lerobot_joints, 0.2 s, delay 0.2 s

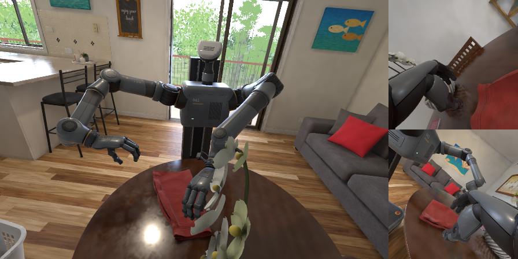R joints 83 104 -113 87 -7 85 61, 445 -370 890, 0 44 -90, 0 90 44, 57, tips 17 10 123, 27 83 124, 6 84 124, -16 84 121. L joints 117 26 -117 77 -131 19 -102, 674 -124 857, 45 -10 -89, -63 67 -40, 50, tips 16 -14 124, 27 -80 125, 6 -80 125, -16 -80 121. Torso joints 493. Camera 1040 -213 1327, -88 15 -45, 12 99 9
{"right_j1.pos": 83.4, "right_j2.pos": 103.5, "right_j3.pos": -113.1, "right_j4.pos": 86.9, "right_j5.pos": -6.9, "right_j6.pos": 85.0, "right_j7.pos": 60.9, "right_grip.pos": 60, "right_thumb_x.pos": 17.0, "right_thumb_y.pos": 9.8, "right_thumb_z.pos": 123.3, "right_index_x.pos": 26.9, "right_index_y.pos": 83.4, "right_index_z.pos": 124.2, "right_middle_x.pos": 5.6, "right_middle_y.pos": 84.0, "right_middle_z.pos": 124.3, "right_ring_x.pos": -15.9, "right_ring_y.pos": 84.1, "right_ring_z.pos": 121.1, "left_j1.pos": 117.1, "left_j2.pos": 26.4, "left_j3.pos": -117.0, "left_j4.pos": 77.1, "left_j5.pos": -131.4, "left_j6.pos": 18.5, "left_j7.pos": -102.4, "left_grip.pos": 52, "left_thumb_x.pos": 16.3, "left_thumb_y.pos": -13.6, "left_thumb_z.pos": 123.8, "left_index_x.pos": 26.6, "left_index_y.pos": -80.0, "left_index_z.pos": 124.9, "left_middle_x.pos": 5.6, "left_middle_y.pos": -80.3, "left_middle_z.pos": 124.8, "left_ring_x.pos": -15.6, "left_ring_y.pos": -80.3, "left_ring_z.pos": 121.2, "t1.pos": 493.3}

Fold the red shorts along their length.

{"right_j1.pos": 84.1, "right_j2.pos": 100.1, "right_j3.pos": -111.8, "right_j4.pos": 79.3, "right_j5.pos": -7.0, "right_j6.pos": 88.2, "right_j7.pos": 62.9, "right_grip.pos": 65, "right_thumb_x.pos": 17.0, "right_thumb_y.pos": 7.8, "right_thumb_z.pos": 123.3, "right_index_x.pos": 27.0, "right_index_y.pos": 86.6, "right_index_z.pos": 124.2, "right_middle_x.pos": 5.6, "right_middle_y.pos": 86.0, "right_middle_z.pos": 124.3, "right_ring_x.pos": -15.8, "right_ring_y.pos": 85.2, "right_ring_z.pos": 121.1, "left_j1.pos": 117.3, "left_j2.pos": 23.4, "left_j3.pos": -116.8, "left_j4.pos": 73.2, "left_j5.pos": -117.1, "left_j6.pos": 27.5, "left_j7.pos": -103.4, "left_grip.pos": 55, "left_thumb_x.pos": 17.2, "left_thumb_y.pos": -12.1, "left_thumb_z.pos": 123.8, "left_index_x.pos": 26.6, "left_index_y.pos": -81.6, "left_index_z.pos": 124.9, "left_middle_x.pos": 5.6, "left_middle_y.pos": -81.0, "left_middle_z.pos": 124.8, "left_ring_x.pos": -15.6, "left_ring_y.pos": -81.9, "left_ring_z.pos": 121.1, "t1.pos": 493.2}
